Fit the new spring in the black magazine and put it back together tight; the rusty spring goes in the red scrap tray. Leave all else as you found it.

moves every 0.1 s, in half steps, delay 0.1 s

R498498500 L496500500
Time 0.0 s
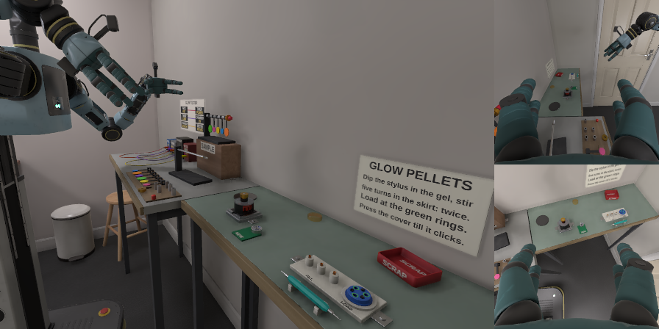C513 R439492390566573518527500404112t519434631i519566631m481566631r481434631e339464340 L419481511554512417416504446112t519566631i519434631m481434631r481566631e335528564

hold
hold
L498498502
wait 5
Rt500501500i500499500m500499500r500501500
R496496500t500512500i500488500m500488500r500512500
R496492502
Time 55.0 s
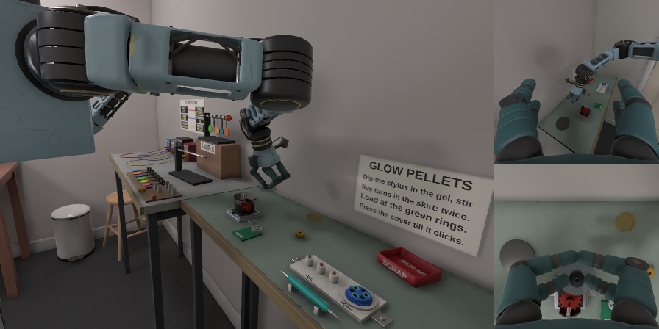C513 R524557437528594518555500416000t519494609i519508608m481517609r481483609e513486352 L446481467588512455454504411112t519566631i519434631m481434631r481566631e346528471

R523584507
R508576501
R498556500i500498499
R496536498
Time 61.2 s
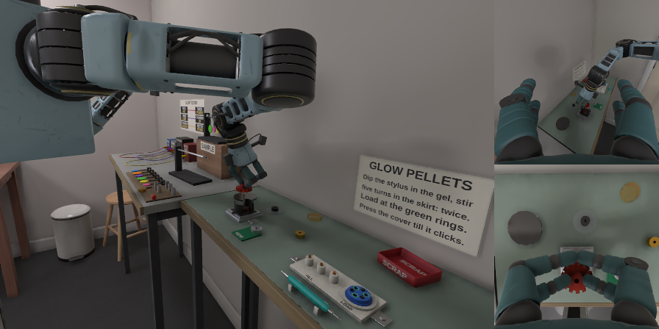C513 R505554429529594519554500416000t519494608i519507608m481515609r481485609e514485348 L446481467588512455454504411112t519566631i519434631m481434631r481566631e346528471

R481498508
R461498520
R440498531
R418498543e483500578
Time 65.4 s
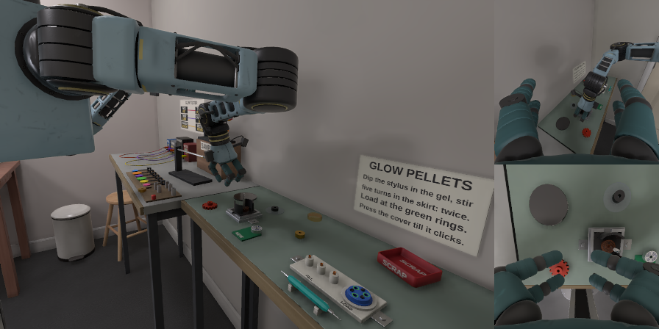C513 R491556437517598511555500416033t519476609i519525610m481524609r481476609e511487361 L445481467588512455454504411112t519566631i519434631m481434631r481566631e346527470

R565544459488500517500
R533562478493500507500e499520494
R509570491498500502500e497520510
R500564498
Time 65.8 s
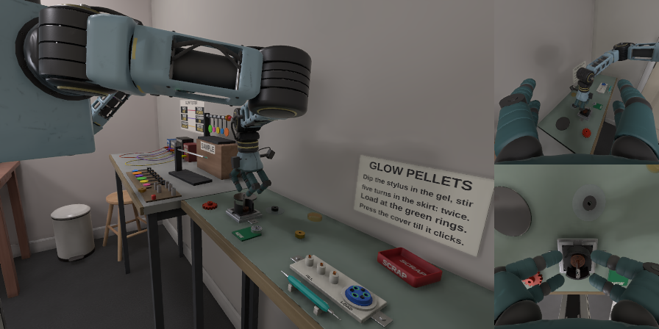C513 R504563429505600503555500416033t519476609i519525610m481524609r481476609e513489353 L446481466588512455454504411112t519566631i519434631m481434631r481566631e346527470

R500548500
R498530500
R498516498
hold
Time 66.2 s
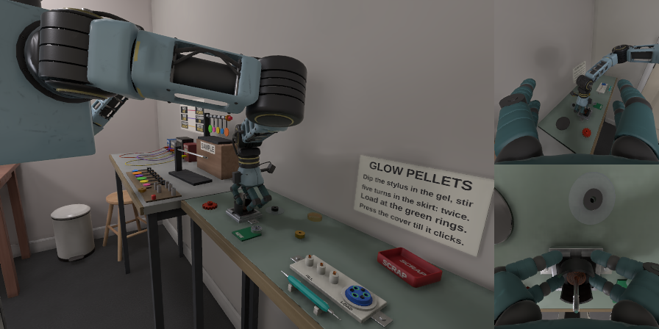C513 R505573429504600503555500416033t519476609i519525610m481524609r481476609e512492355 L446481467588512455454504411112t519566631i519434631m481434631r481566631e347528471

hold
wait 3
Rt500505500i500496500m500495500r500505500
R498502498
Rt500505500i500495500m500495500r500505500
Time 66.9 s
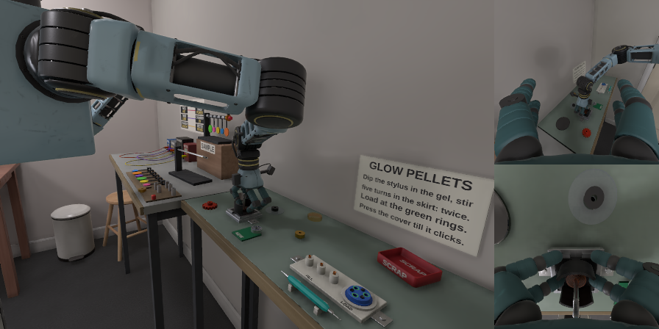C513 R505573429505600503555500416032t519477609i519524610m481524609r481476609e512493355 L446481467588512455454504411112t519566631i519434631m481434631r481566631e347528471

Rt500505500i500494500m500495500r500505500
Rt500505500i500495500m500501500r500499500
Rt500505500i500495500m500501500r500499500
Rt500505500i500495500
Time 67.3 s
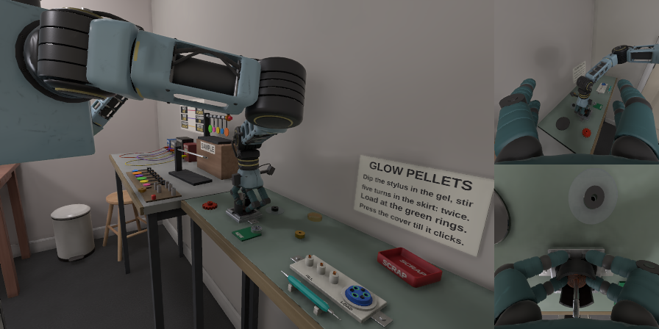C513 R505573429504600503555500416017t519484609i519517610m481520609r481479609e512493355 L445481467588512455454504411112t519566631i519434631m481434631r481566631e347528471

Rt500505500i500495500
Rt500505499i500495499
Rt500505499i500495499
Rt500505500i500495500
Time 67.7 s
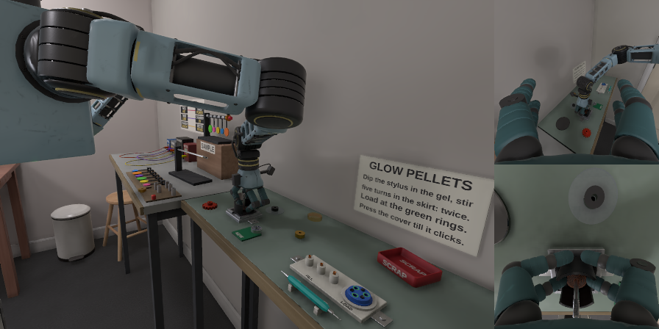C513 R505573429504600503555500416005t519490609i519511609m481521609r481479609e512493355 L446481467588512455454504411112t519566631i519434631m481434631r481566631e347528471

Rt500505500i500495500
Ri500495500
Rt500500499i500499499m500498500r500502500
Rt500500499i500499498m500497499r500503499
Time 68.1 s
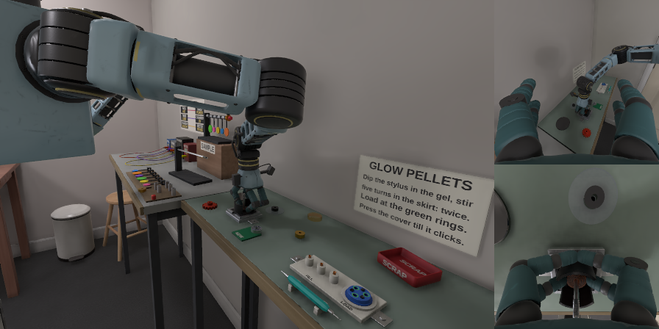C513 R505573429504600503555500416000t519494609i519508610m481520609r481479609e512493355 L445481467588512455454504411112t519566631i519434631m481434631r481566631e347528471

R500500498t500501499i500498498m500496499r500504499
R500498498t500502499
R500494498
R498492498
R498486498
R498478498
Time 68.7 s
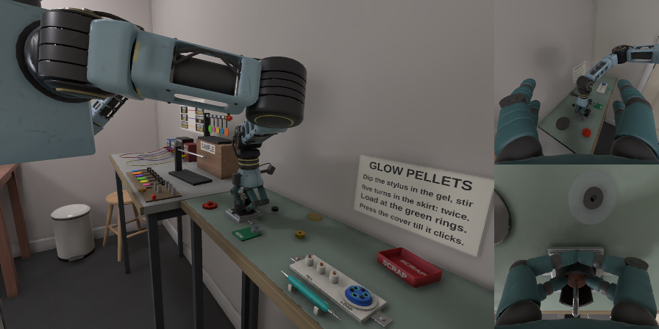C513 R505572429505600503555500416000t519495609i519508609m481520609r481480609e512492355 L446481467588512455454504411112t519566631i519434631m481434631r481566631e347528471

R498466500
R498460500
R500454498
R500454498
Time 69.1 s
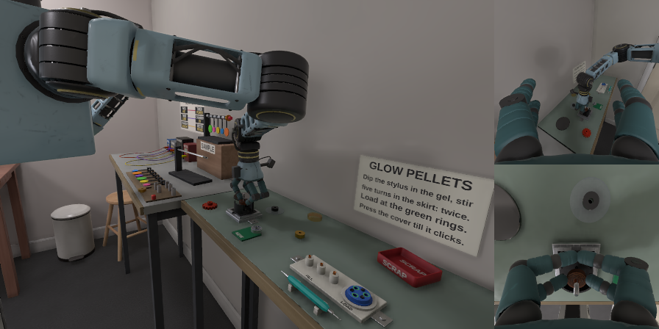C513 R505566429505600503555500416000t519495609i519508609m481520609r481480609e513490354 L446481467588512455454504411112t519566631i519434631m481434631r481566631e347528471

R498454498
R498462500
R500470498
R500482498
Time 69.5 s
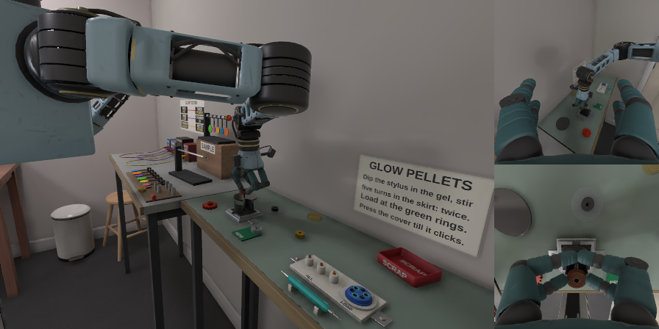C513 R505559429505600503555500416000t519495609i519508609m481520609r481480609e513487353 L446481467588512455454504411112t519566631i519434631m481434631r481566631e347528471

hold
hold
hold
R507500491
R518498482500502498500
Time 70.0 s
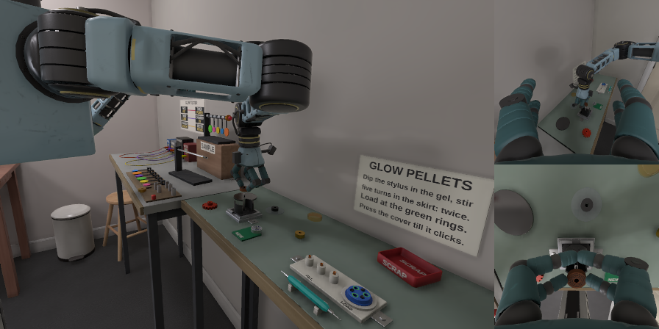C513 R505558429505600503555500416000t519495609i519508609m481520609r481480609e513487352 L446481467588512455454504411112t519566631i519434631m481434631r481566631e347528471

R540498465501504494500
R561496449503506492500t500501500
R583496431503508490500
R596494421505510489500t500501499
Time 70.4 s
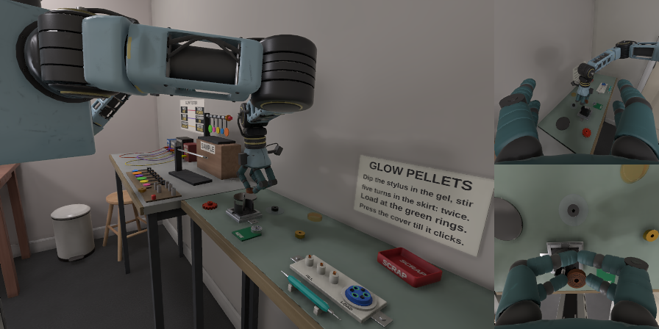C513 R511557423507600504553499415000t519495609i519508609m481520609r481480609e514486346 L445481467588512455454504411112t519566631i519434631m481434631r481566631e347528471

R605494414506510487500
R607494412506510487500e491486420
R607494410504510486500e487486424
R607494412504510486500
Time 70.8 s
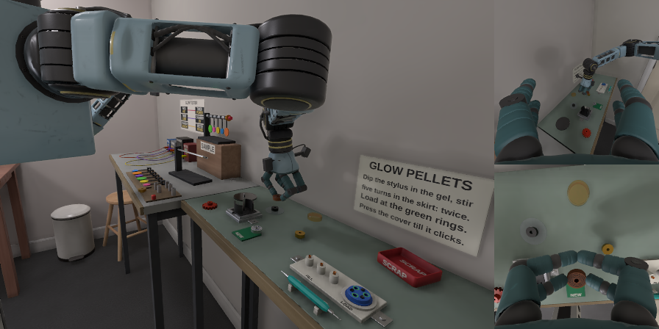C513 R530557408515599507548499412000t519495609i519508609m481520609r481480609e513485330 L446481466588512455454504411112t519566631i519434631m481434631r481566631e347528471

R607494412506510487500t500500499
R607494412506510487500
R607494410506512485500
R607494410506512485500
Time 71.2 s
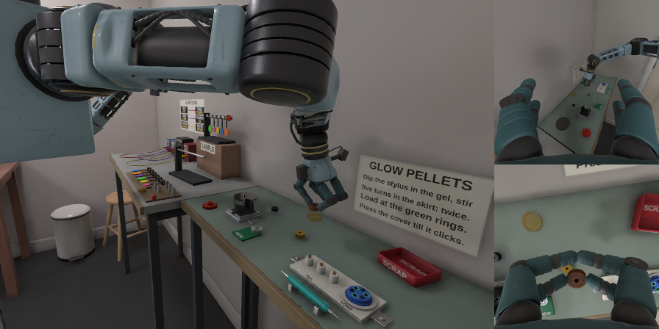C513 R550556392523597509542499409000t519494608i519507609m481520609r481480609e509484318 L446481467588512455454504411112t519566631i519434631m481434631r481566631e346528471

R607494412506510487500
R605492414508510487500t500501500
R594492423508508487500
R579494433505508489500
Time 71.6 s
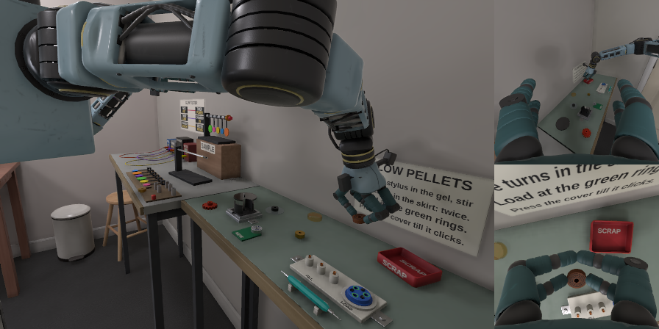C513 R570555376531595511536499407000t519494608i519507609m481520609r481480609e507484312 L446481466588512455454504411112t519566631i519434631m481434631r481566631e346528471

R558496453503506490500
R536496470
R518496486500502496500
hold
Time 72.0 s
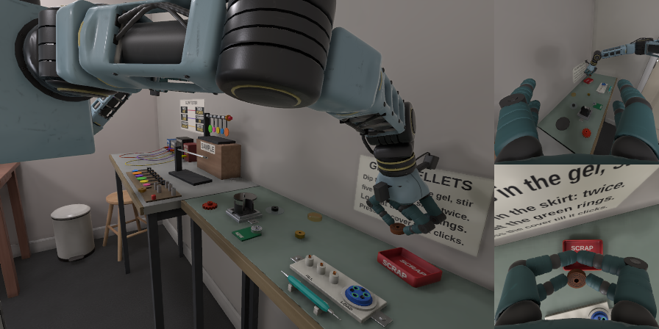C513 R583554366536592512532500405000t519494609i519507609m481520609r481480609e506484310 L446481466588512455454504411112t519566631i519434631m481434631r481566631e346528471

Rt500502500
R496498500t500502500
Rt500502499
Rt500501499
hold
R496498502
R494498503
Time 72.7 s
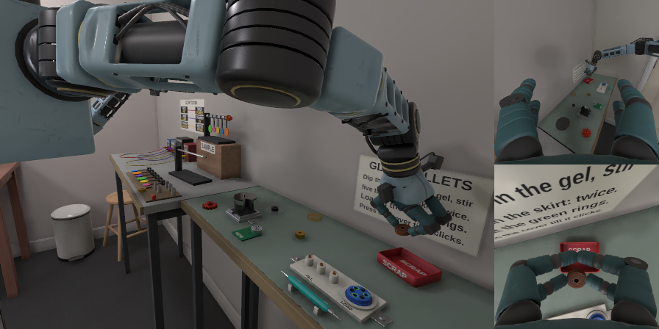C513 R583554365537592512531500405000t519494609i519507609m481520609r481480609e506484310 L446481466588512455454504411112t519566631i519434631m481434631r481566631e346528471

hold
hold
hold
R500508496
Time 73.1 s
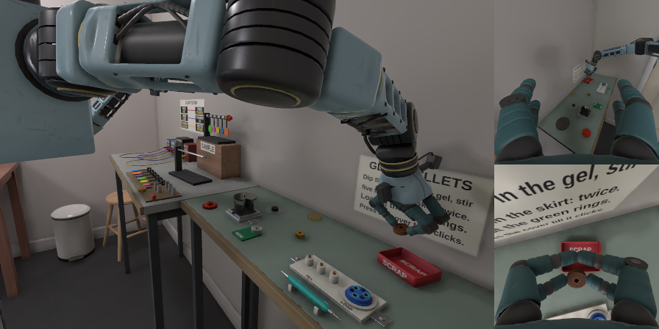C513 R583554366537592512531500405000t519494609i519507609m481520609r481480609e506484310 L446481466588512455454504411112t519566631i519434631m481434631r481566631e346528471

R505522495
R509546493
R513566493
R509574495
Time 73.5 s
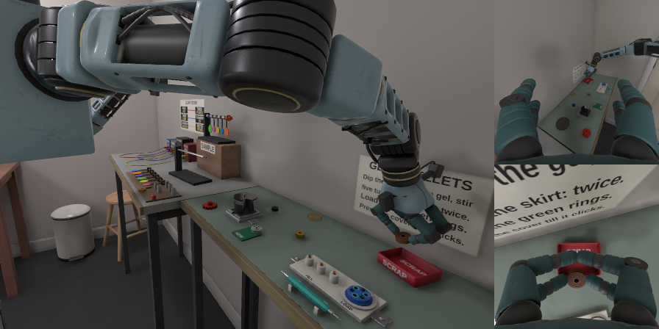C513 R584560365537592512531500405000t519494609i519507609m481520609r481480609e507485312 L446481466588512455454504411112t519566631i519434631m481434631r481566631e346528471

R504570497
R498552498e509512523
R496532500t500500499e506504517
R496514500i500499499
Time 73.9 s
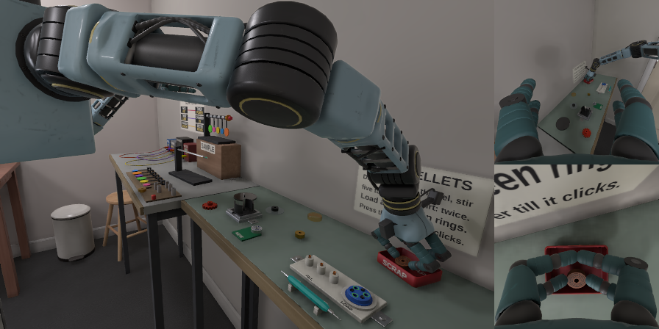C513 R585573364537592512532500405000t519494609i519507609m481520609r481480609e509489317 L446481466588513455454504411112t519566631i519434631m481434631r481566631e346528471

hold
Rt500501499i500499498
hold
hold
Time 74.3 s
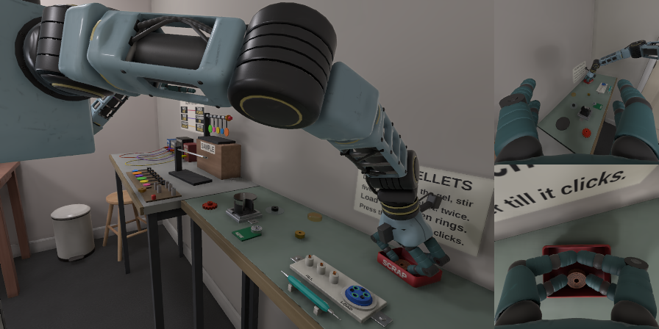C513 R585574364537592512531500405000t519494608i519507608m481520609r481480609e509489317 L446481466588512455454504411112t519566631i519434631m481434631r481566631e346528470

R498496500
Rt500495500i500504500m500499499r500501499
Rt500487501i500512501m500503500r500498500
R498496500t500483501i500516501m500505500r500496500
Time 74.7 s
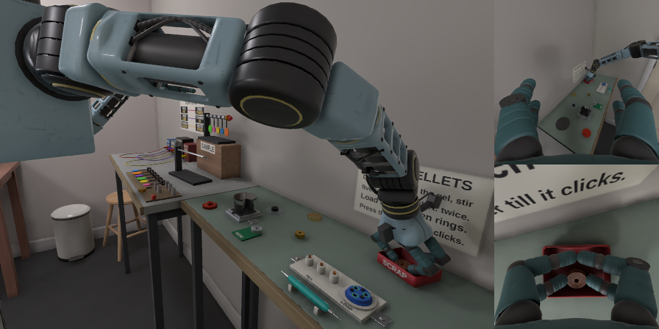C513 R585573364537592512531500405006t519489609i519511608m481520609r481479609e509489317 L446481466588512455454504411112t519566631i519434631m481434631r481566631e346528470

Rt500487501r500496500
R498494500
R496484500
R494472501
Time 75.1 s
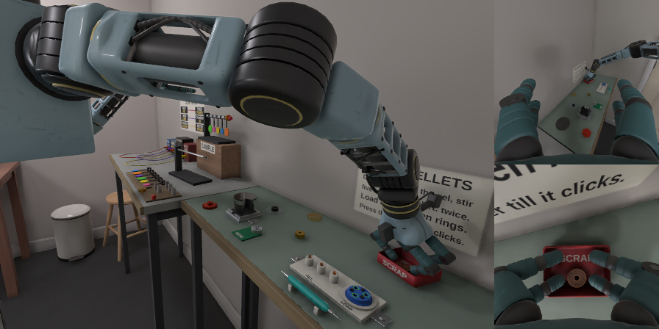C513 R585573364537592512531500405031t519476609i519523609m481524609r481476609e509488317 L446481466588512455454504411112t519566631i519434631m481434631r481566631e346528470

R479452508502502502500
R459442519501504506500
R425454535499508510500
R397476552498510514500
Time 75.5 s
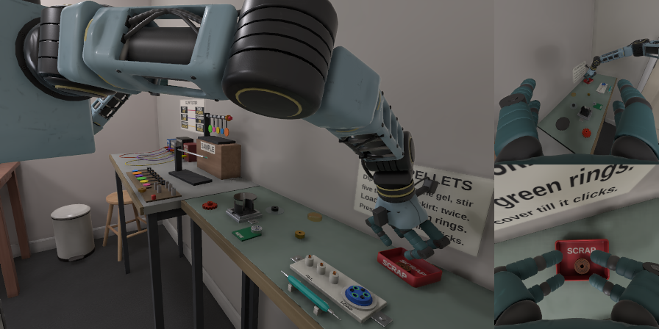C513 R579564367535593511529501404032t519476609i519524609m481525609r481475609e507486312 L446481466588512455454504411112t519566631i519434631m481434631r481566631e346528470

R378494562498512518500
R371500565498512520500
R370502563496512520500
R370504563496514520500
